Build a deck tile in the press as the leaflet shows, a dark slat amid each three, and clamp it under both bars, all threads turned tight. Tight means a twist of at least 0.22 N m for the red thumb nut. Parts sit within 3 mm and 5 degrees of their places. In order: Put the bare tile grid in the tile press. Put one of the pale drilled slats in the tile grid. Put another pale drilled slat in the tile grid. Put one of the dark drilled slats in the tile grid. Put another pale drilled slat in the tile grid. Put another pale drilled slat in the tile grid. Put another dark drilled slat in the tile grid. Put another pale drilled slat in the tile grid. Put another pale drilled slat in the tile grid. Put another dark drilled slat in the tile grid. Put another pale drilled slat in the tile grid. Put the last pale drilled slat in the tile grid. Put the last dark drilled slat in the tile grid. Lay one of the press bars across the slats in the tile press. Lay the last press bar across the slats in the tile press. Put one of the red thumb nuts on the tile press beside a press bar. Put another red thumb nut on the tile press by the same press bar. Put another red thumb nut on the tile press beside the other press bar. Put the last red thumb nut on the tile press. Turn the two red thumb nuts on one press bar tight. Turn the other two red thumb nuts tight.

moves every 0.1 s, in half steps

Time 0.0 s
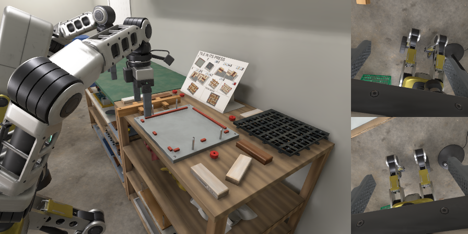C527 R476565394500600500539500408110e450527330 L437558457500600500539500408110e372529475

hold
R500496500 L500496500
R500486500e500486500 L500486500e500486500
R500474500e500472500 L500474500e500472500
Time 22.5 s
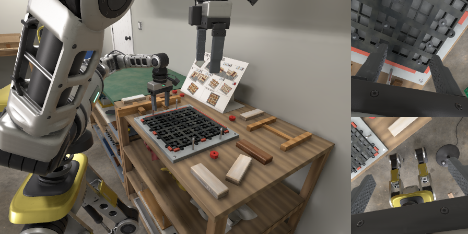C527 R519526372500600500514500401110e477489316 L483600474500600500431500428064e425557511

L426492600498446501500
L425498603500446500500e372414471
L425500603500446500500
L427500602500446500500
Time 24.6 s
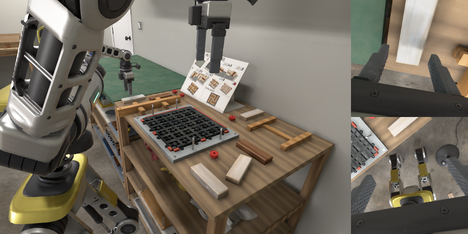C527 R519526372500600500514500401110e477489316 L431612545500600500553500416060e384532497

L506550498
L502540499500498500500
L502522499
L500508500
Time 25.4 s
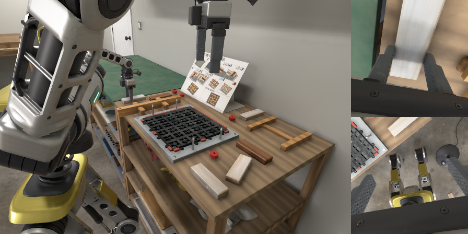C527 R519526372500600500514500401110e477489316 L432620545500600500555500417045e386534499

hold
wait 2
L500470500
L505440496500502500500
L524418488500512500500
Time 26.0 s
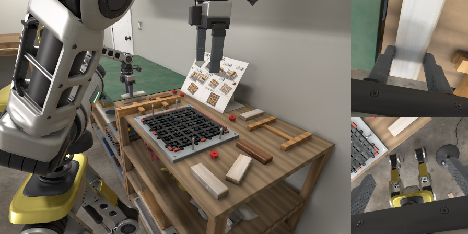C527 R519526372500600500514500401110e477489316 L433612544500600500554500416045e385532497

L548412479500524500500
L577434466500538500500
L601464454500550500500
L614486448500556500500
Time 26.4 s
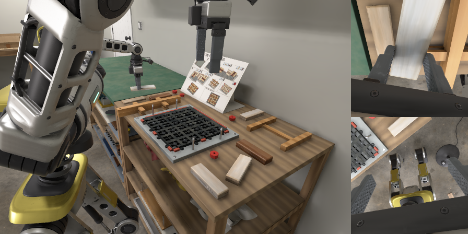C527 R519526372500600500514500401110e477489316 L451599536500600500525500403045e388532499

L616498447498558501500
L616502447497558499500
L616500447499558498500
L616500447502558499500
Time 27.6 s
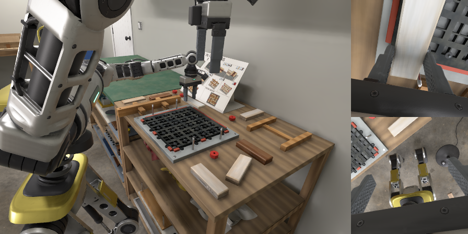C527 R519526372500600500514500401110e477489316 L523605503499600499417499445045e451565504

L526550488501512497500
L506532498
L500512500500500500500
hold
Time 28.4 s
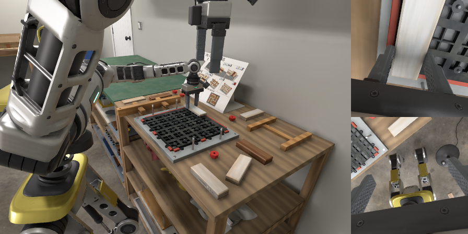C527 R519526372500600500514500401110e477489316 L524614503500600500415500447045e453569502

L500516500
L500512500
L500508500500502500510
L500504500500502500509
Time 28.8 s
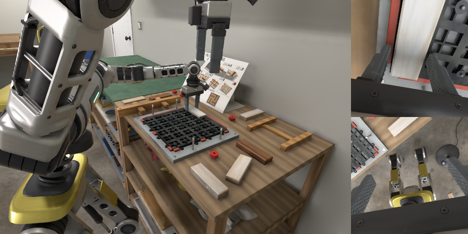C527 R519526372500600500514500401110e477489316 L524616503500600500415500448055e453570502

hold
hold
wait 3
L491474505500494500500
L474448512500486500510
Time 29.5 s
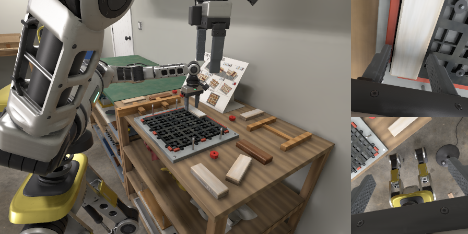C527 R519526373500600500514500401110e477489316 L524614503500600500416500446054e452569502

L441448527500472500500
L410462541500456500500
L390480551498446501500
L384494553498442501500
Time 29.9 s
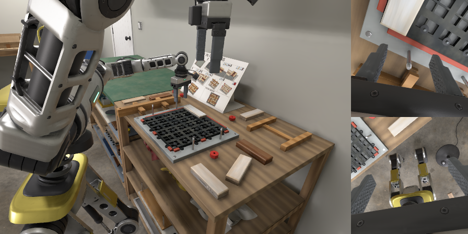C527 R519526373500600500515500401110e477489316 L506606511500600500435500424064e435563509

L384500553500442500500
L384500553501442502500
L383500553499442503500e398412488
L383498553498442501500e402420476
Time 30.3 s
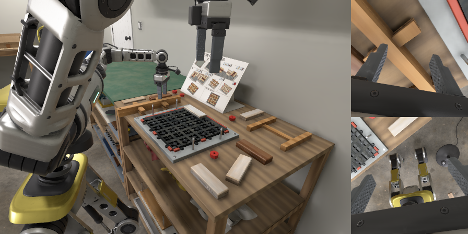C527 R519526372500600500514500401110e477489316 L481606522500600500474500403064e410546509

L383498553500442500500
L383500553500442500500
L383500553500442500500
L384500553500442500500
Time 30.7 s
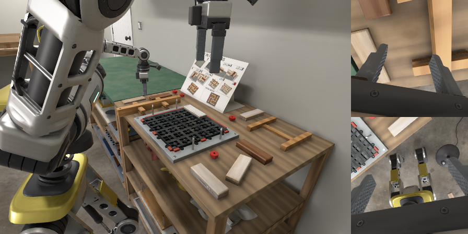C527 R519526372500600500514500401110e477489316 L455606534500600500518500402064e393532502

L388506551500444500500
L399516546501450502500
L428528533501464502500
L460534519500480500500
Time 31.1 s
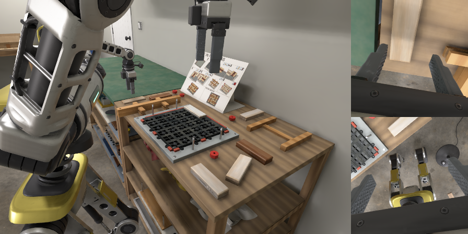C527 R519526372500600500514500401110e477489316 L434609543500600500552500415064e386528496

L482522510500492500500
hold
hold
hold
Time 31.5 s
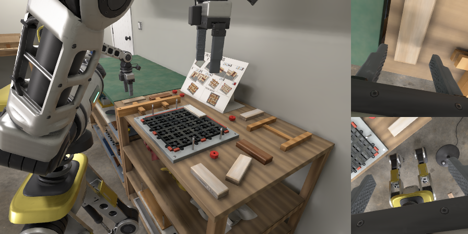C527 R519526372500600500514500401110e477489316 L432612545500600500556500417064e386528497

hold
L500528500499500503496
L502552499
L502554499500500500500
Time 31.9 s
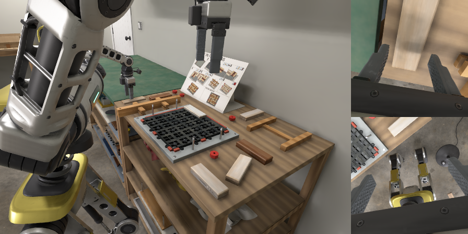C527 R519526373500600500514500401110e477489316 L432619544499600499555500417060e388530498

L500542500
L498522501
L500508500
hold
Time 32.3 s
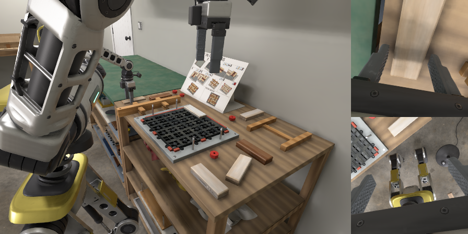C527 R519526372500600500514500401110e477489316 L432623545500600500556500417060e389532500

L499500498500500500476
hold
hold
hold
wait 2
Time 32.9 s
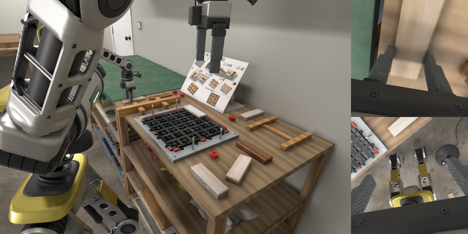C527 R519526372500600500514500401110e477489316 L432623544500600500556500417045e389532500

L504472499500502500500
L509444495500506500500
L527426479500518500500
L549426462500532500500
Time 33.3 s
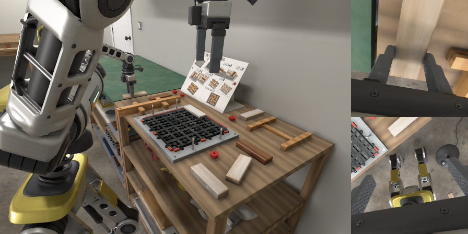C527 R519526372500600500514500401110e477489316 L436611541500600500547500412045e387529497

L573448446500546500500
L588474433498556501500
L597492428498560501500
L597498428500562500500
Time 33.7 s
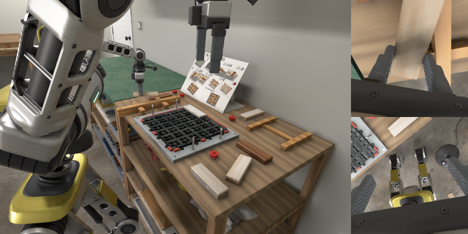C527 R519526372500600500514500401110e477489316 L455606527499600500507500400045e391529500

L596502426499562498500
L596502426499562498500
L596500426500562500500
L596500426498562501500
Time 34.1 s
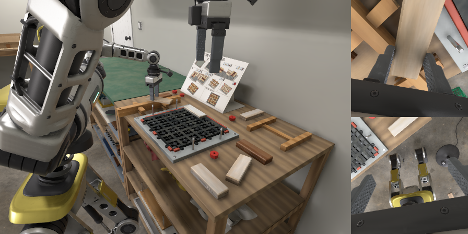C527 R519526372500600500514500401110e477489316 L474606513499600500465500406045e403539507

L596502426497562499500
L597502428499560498500
L592506432499558498500
L583512437500552500500e598564493
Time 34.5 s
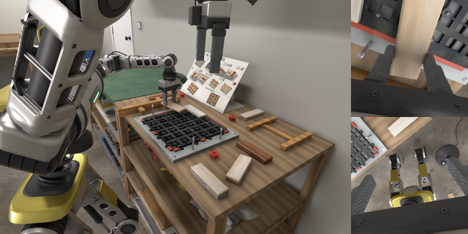C527 R519526372500600500514500401110e477489316 L494606497499600500427499431045e424558510

L559522454500538500500e570544489
L535528472499524498500e535528491
L513522488e513512496
L503508497
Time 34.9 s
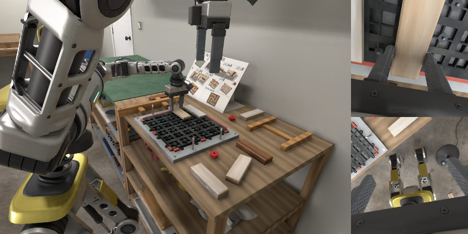C527 R519526373500600500514500401110e477489316 L503611490500600500415499447045e434565509

L500500500500500500500
L500500500
L500502500
L500510500
L500518500502500499500
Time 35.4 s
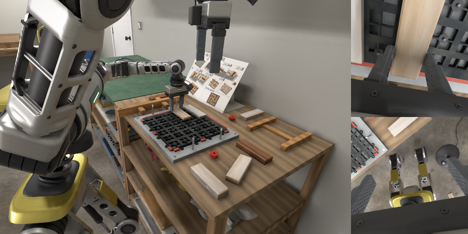C527 R519526372500600500514500401110e477489316 L504612490499600500415499448045e434565509

L500518500
L500514500
L500510500
L500508500500500500510
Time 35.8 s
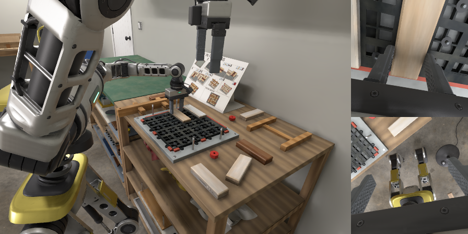C527 R519526372500600500514500401110e477489316 L504615490500600501415500448045e434566509

L500504500500500500509
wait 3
L500500500
hold
hold
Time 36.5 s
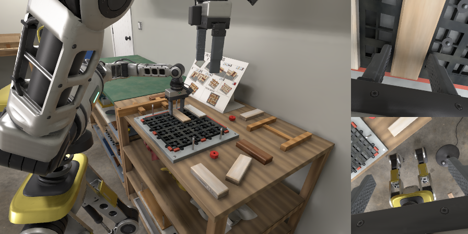C527 R519526372500600500514500401110e477489316 L504616490500600501415500448054e434566508

L499472503500498500500
L495442512500492500510
L484426536500474500500
L470428564500456500500
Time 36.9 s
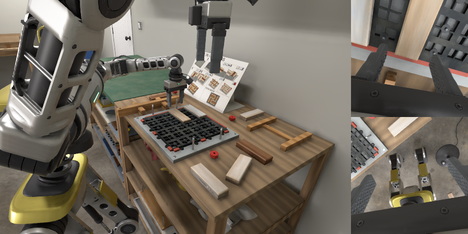C527 R519526372500600500514500401110e477489316 L501604495500600501423500437064e433562509

L460452586499442498500
L454478596500434500500
L454494600500430500500
L454498600500430500500
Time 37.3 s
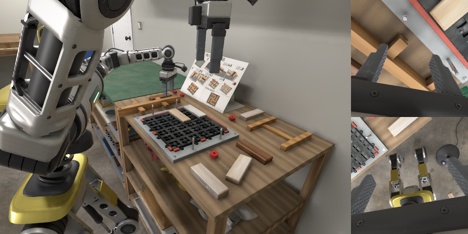C527 R519526372500600500514500401110e477489316 L491599516500600500463500407064e421555511

L452500601500430500500
L452500601500430500500
L452502601500430500500
L454504600502432499500
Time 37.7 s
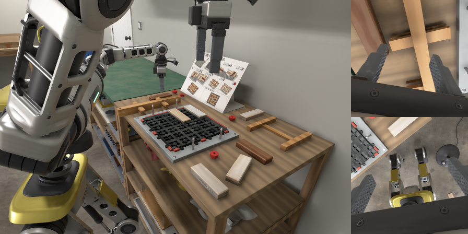C527 R519526372500600500514500401110e477489316 L481599539500600499515499401064e415550510

L454516596503434501500
L460530586501440502500
L474542558500460500500
L486544529502480499500
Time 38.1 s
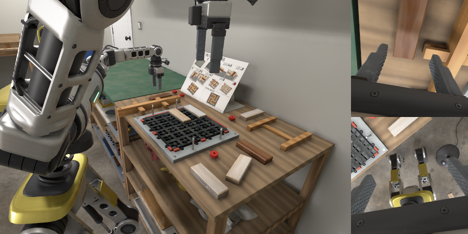C527 R519526373500600500514500401110e477489316 L473606554500600500551500414064e416551510

L495528510
hold
hold
hold
L500500500
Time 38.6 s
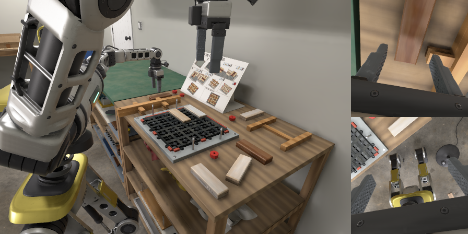C527 R519526372500600500514500401110e477489316 L473609555500600500552500414064e416551510

hold
L500514500500500500489
L499540498
L501554497
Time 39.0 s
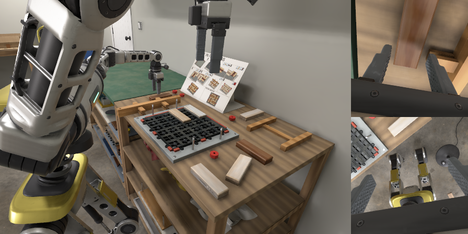C527 R519526372500600500514500401110e477489316 L473614555500600500552500414053e416552510

L502550499
L500534500
L500516500
hold
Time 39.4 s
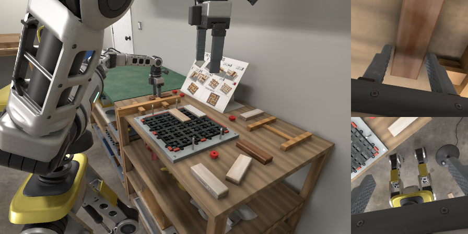C527 R519526372500600500514500401110e477489316 L473620555500600500552500414053e417553511

hold
L500498500498500501483
hold
L500500500500500500500
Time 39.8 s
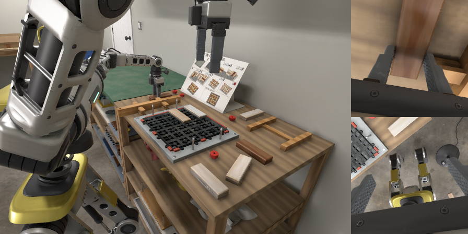C527 R519526372500600500514500401110e477489316 L473620555500600500552500414045e417554511

hold
hold
hold
L500472500
L501442497
